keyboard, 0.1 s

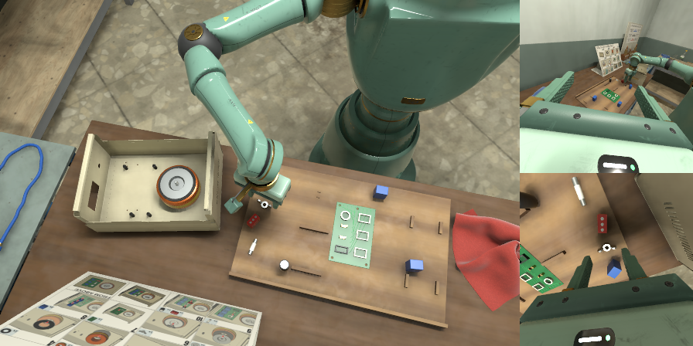R -25 819 291, 0 100 -1, -88 1 47, 54. L 589 489 297, -91 13 -40, -40 6 92, 110. Camera 892, -4 92 40, 100 4 0

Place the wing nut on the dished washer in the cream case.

R> f11
